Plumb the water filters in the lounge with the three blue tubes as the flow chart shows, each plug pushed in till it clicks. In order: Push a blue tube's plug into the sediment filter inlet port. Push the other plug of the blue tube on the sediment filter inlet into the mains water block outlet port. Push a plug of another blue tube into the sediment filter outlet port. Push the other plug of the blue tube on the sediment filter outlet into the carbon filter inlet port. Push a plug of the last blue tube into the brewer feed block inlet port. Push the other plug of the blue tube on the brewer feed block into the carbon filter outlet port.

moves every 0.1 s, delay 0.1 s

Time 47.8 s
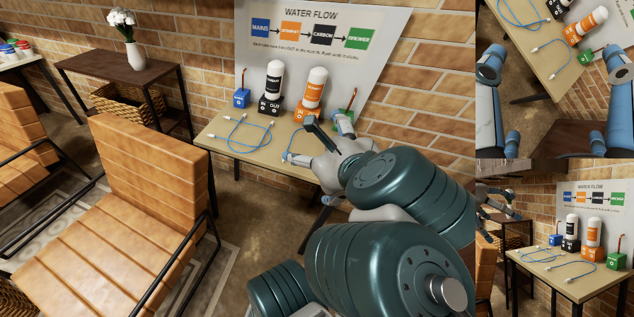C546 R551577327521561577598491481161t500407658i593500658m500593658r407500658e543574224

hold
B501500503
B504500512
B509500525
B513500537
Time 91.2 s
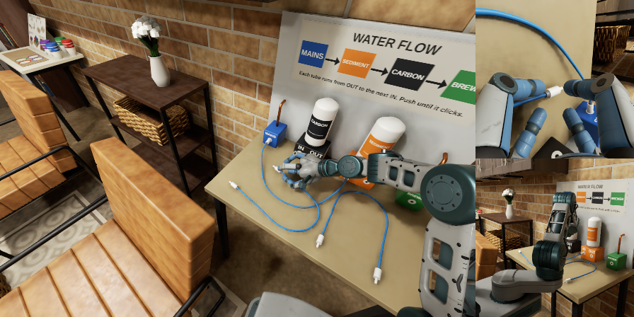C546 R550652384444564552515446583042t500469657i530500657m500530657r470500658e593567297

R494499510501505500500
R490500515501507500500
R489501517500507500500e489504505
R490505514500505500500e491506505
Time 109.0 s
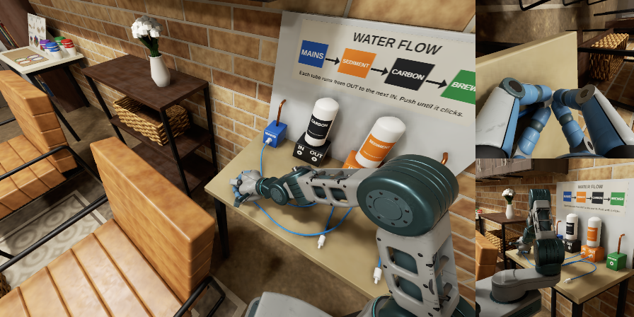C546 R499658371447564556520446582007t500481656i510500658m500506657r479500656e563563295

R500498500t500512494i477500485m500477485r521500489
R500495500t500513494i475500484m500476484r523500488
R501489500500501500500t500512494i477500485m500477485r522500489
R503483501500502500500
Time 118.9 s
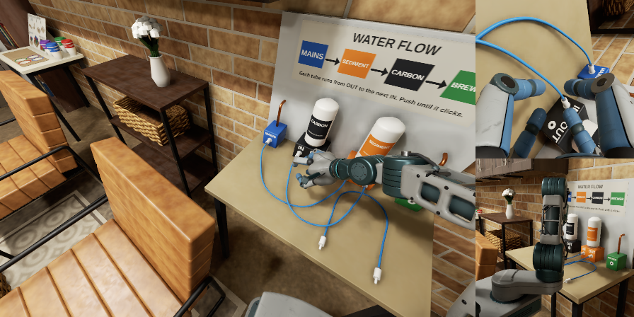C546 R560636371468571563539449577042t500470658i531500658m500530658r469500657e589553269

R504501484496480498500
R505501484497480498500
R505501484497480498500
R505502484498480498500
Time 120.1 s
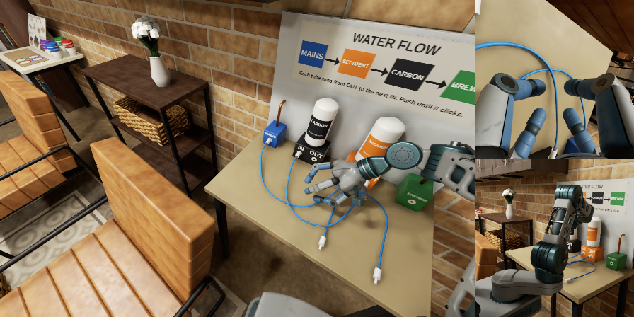C546 R564638350439578515463455581042t500470658i531500658m500530658r469500657e601559280

R505504486500480500500
R505503487499480500500
R505504487499480500500
R504505487500480500500
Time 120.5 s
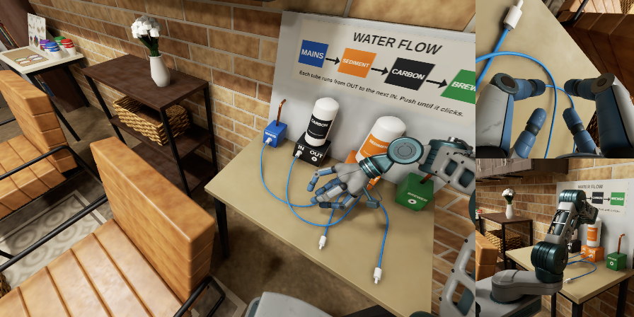C546 R566639344438578497441456567042t500470658i531500658m500530658r469500657e604563287

R505505486500480500500e502506521
R505505487499480500500e499503523
R505505487499480501500e497502523
R504505487499480501500e494501522
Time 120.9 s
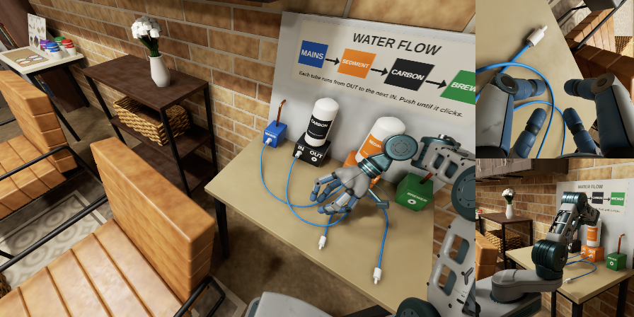C546 R569641338441578479424456548042t500470658i531500658m500530658r469500657e605566295

R504504487499480500500e492500520
R504505487499479500500e489499519
R504506487499479500500e488499517
R504507487499480500500e489499514
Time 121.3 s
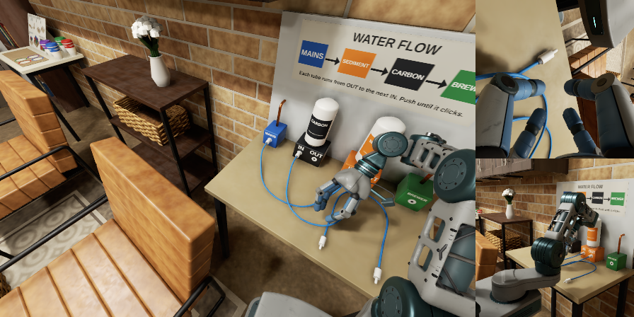C546 R571643332449577463414455524042t500470658i531500658m500530658r469500657e602566303

R504510486499481500500e490499509
R503514486499482500500e492500504
R502514488500484500500e494501500
R501511491500489500500e496501498
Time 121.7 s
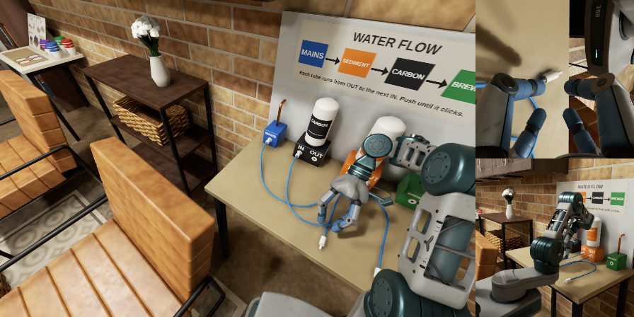C546 R573648326460576449411454501042t500470658i531500658m500530658r469500657e599566306

R501506495500494499500
R500502498
hold
hold
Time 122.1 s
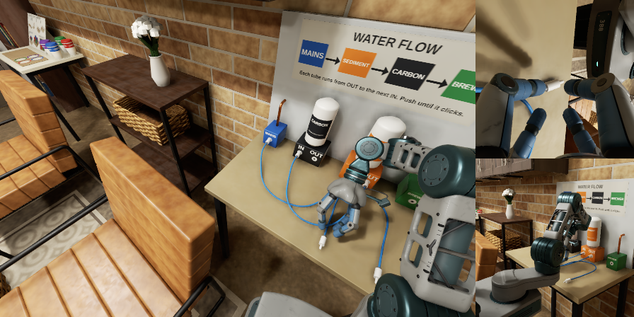C546 R573650324464576446411454494042t500470658i531500658m500530658r469500657e597566306

hold
R498501496499500501500
R496503492498500502500
R494506488496499503500
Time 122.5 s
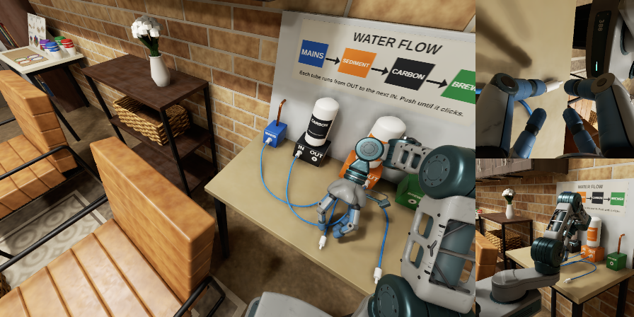C546 R573650323464576446412454494042t500470658i531500658m500530658r469500657e597566306

R493508486496499503500
R494510489
R497511493
R498509497
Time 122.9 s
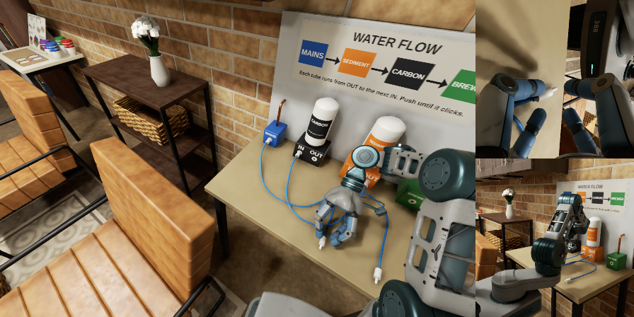C546 R570654318462572442413451496042t500470658i531500658m500530658r469500657e598568306

R499506498500500500500
R499503499
hold
hold
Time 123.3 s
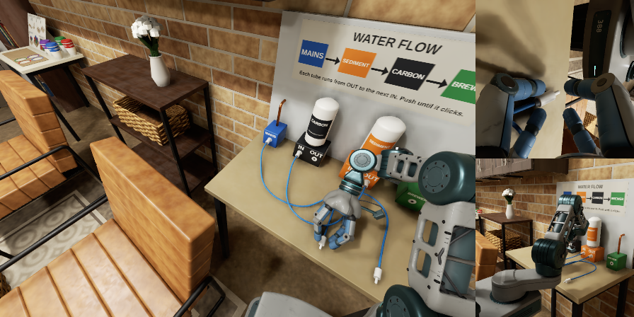C546 R570656317462572442413451496042t500470658i531500658m500530658r469500657e598569305

hold
R500501500t500505500i495500500m500495500r504500500
R500502500
R500503500t500505500i494500500m500495500r504500500
R500503500t500505500i494500500m500494500r504500500
R500503500t500505500i494500500m500495500r504500500
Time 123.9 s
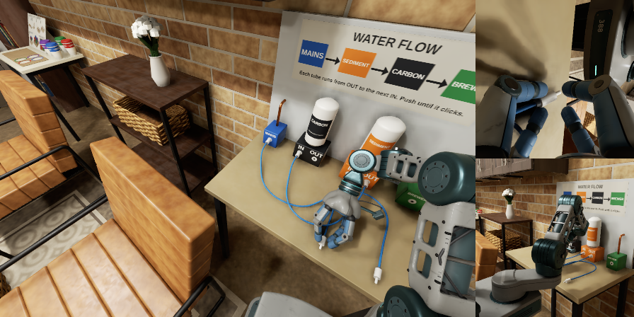C546 R570657317462572442413451496033t500474658i526500658m500526658r473500657e598569305

R500503500t500505500i494500500m500495500r504500501
Rt500500499i494500500m500494500r498500501
Rt500499500i494500500m500495500
Ri494500500m500494500
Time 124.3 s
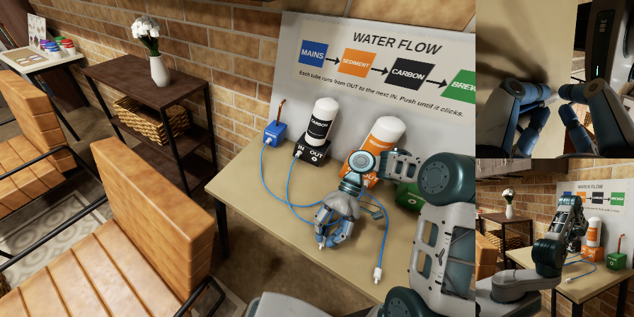C546 R570657317462572442413451495023t500479658i520500658m500520658r477500657e599570305

Ri494500500m500494500
Ri494500500m500494500
Ri494500500m500494500
Ri494500500m500494500
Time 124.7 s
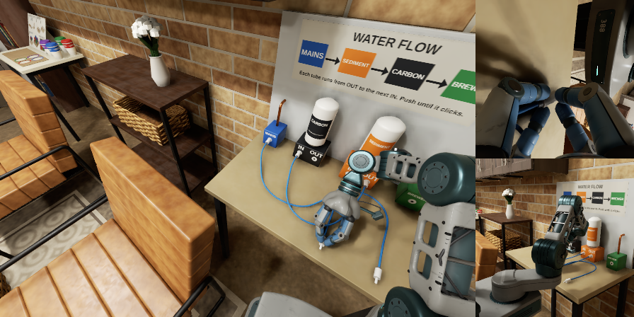C546 R570657317462572442413451495017t500478657i513500658m500514658r477500657e599569305

Ri494500499m500494499
Rt500504499i492500496m500493496r504500499
Rt500512494i481500487m500481487r517500492
Rt500519490i470500478m500471479r527500485
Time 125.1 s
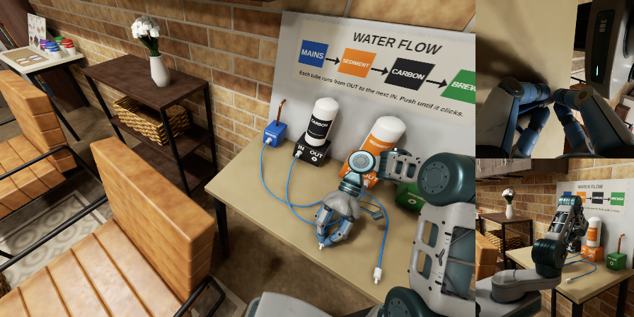C546 R570657317462572442413451495014t500478657i510500659m500511659r477500657e599569305

Rt500520488i469500476m500468476r530500482
Rt500514493i476500484m500476484r522500488
Rt500512495i478500486m500478486r520500490
hold
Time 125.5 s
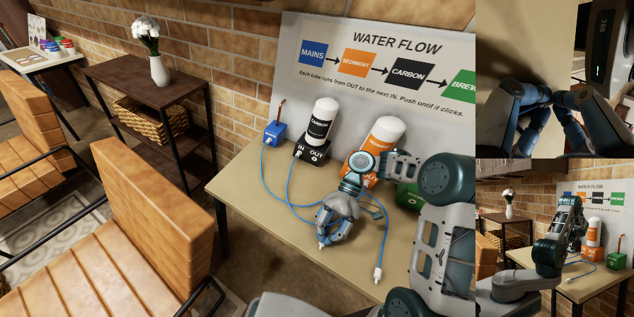C546 R570658317462572442413451496009t500481656i508500657m500509657r479500656e599570305

R500499500t500512494i478500485r520500489
R500495500t500510495i481500488m500481488r517500491
R500490500500501500500t500507496i486500491m500486491r513500494
R500485500500503499500t500506497
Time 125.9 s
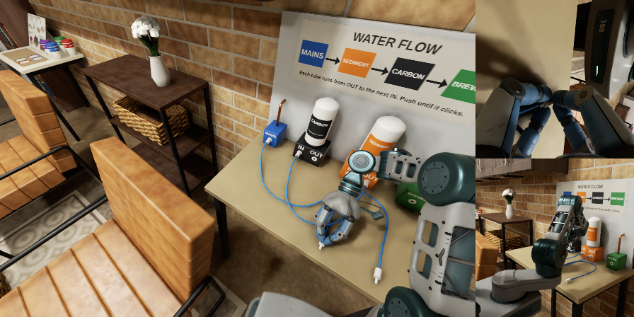C546 R570657317462572442413451496010t500481656i508500657m500509657r478500656e598569305

R499485499500506499500t500507497
R498488498500510500500
R498492497500515500500
R498496496500518500500
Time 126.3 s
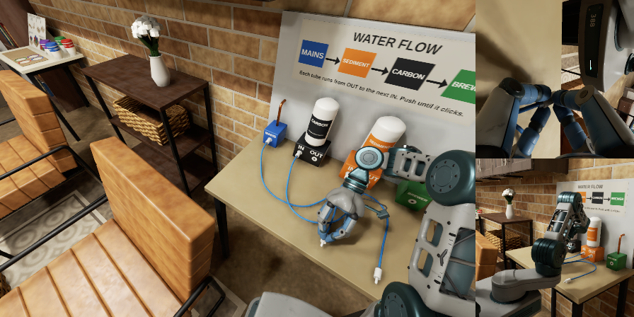C546 R569651317458573446413452503011t500480656i509500657m500510657r478500656e599565302

R498498496500520500500
R497498496500520501500
R498498496500520500500t500510495i482500489m500482489r516501492
R498499497500520500500t500508496i484500491m500484491r514501493
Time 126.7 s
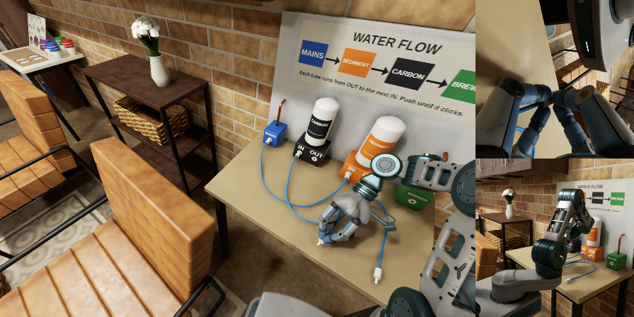C546 R568650316445573459417452526011t500480656i509500657m500510657r478500656e602562293

R498499497500521500500t500509495i482500489m500482489r516501492
R498498498500521500500t500508497i484500491m500484491r515501493
R499498499500520500500t500510495i481500488m500480488r518501491
R499498500500520500500t500509496i483500489m500482489r516501492
